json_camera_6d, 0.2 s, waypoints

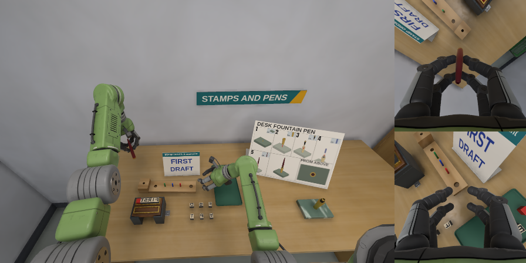R 36 233 790, -59 41 70, 54 -45 71, 27, tips 18 -21 147, 18 22 147, -18 22 147, -18 -22 147. L -306 66 737, 0 75 66, -76 43 -49, 8, tips 18 11 146, 18 -14 146, -18 -6 146, -18 4 146. Base. Camera 796, 0 -75 -66
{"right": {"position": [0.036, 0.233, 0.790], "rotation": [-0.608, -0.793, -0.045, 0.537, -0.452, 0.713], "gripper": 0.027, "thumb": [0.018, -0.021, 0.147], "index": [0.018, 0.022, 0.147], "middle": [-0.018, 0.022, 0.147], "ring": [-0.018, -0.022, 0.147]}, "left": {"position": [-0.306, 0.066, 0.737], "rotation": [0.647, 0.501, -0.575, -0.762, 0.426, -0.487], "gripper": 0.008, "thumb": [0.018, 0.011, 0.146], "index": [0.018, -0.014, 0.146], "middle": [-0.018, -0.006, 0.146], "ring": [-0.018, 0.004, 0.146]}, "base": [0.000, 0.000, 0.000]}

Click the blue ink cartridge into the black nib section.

{"right": {"position": [-0.064, 0.239, 0.800], "rotation": [-0.586, -0.749, -0.309, 0.328, -0.568, 0.755], "gripper": 0.026, "thumb": [0.018, -0.021, 0.147], "index": [0.018, 0.022, 0.147], "middle": [-0.018, 0.021, 0.147], "ring": [-0.018, -0.022, 0.146]}, "left": {"position": [-0.306, 0.066, 0.737], "rotation": [0.638, 0.506, -0.580, -0.770, 0.421, -0.480], "gripper": 0.000, "thumb": [0.018, -0.001, 0.141], "index": [0.018, 0.002, 0.140], "middle": [-0.018, 0.010, 0.137], "ring": [-0.018, -0.013, 0.137]}, "base": [0.000, 0.000, 0.000]}
